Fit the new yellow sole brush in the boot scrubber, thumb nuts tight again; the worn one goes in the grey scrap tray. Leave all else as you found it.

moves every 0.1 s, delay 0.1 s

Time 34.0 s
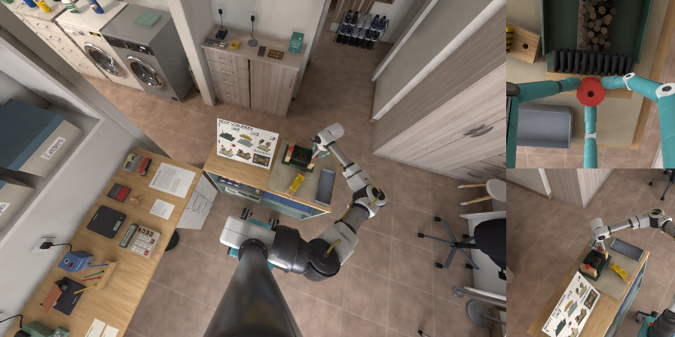C569 R610769378500600501562499578030t500480699i518511699m481511698e626686287

R499498500500421499500
R499498500500421500500
R499498500500421500500
R499497500499420499500e501490502
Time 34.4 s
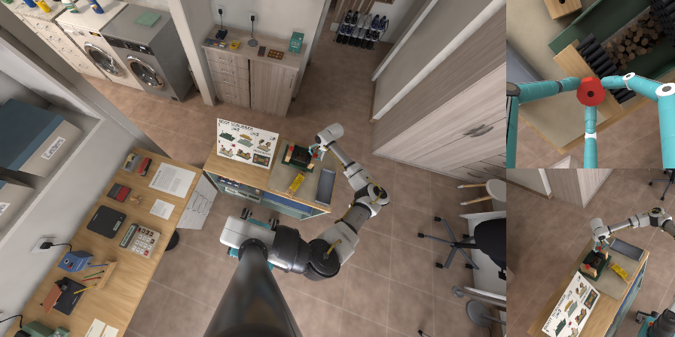C569 R610769378500600501485499599030t500480699i518511699m481511698e627683288

R499497500500420499500
R499497500500420499500
R499498500500421499500
R498498500500421499500e500492504
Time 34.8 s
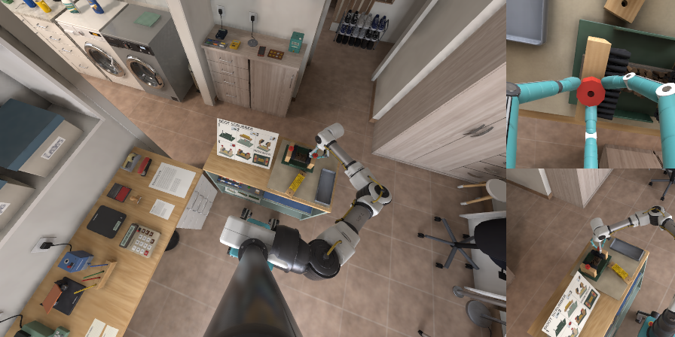C569 R610769378500600500417500555030t500480699i518511699m481511698e627681288

R498498500500421499500
R498498500500421499500
R498498500500421499500
R498498500500421499500e500493503
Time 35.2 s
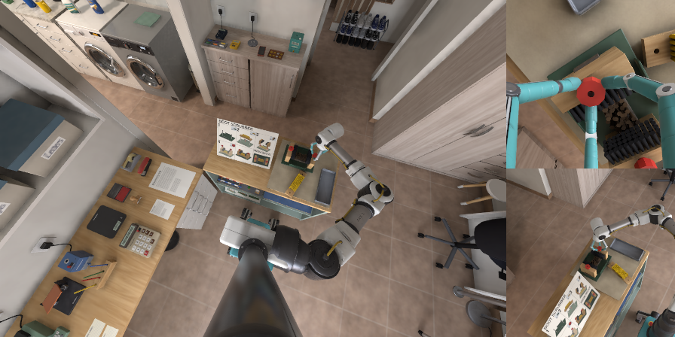C569 R610769378500600501403500476030t500480699i518511699m482511698e628678289

R498498500500421499500
R498498499500421499500
R498498499499424499500
R498498499500443499500
